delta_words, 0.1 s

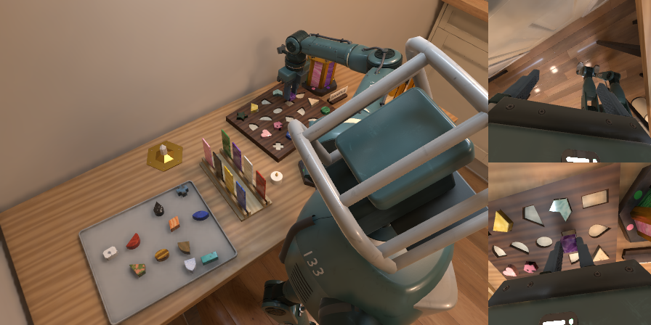R 168 860 994, -1 100 0, 74 1 67, 26. L -110 690 -55, 0 100 0, 10 0 99, 110. Base. Camera 922, 0 78 62, 100 0 0

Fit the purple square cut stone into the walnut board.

R left 1 down 4 tipaway 0 close 26 L right 0 B500500500
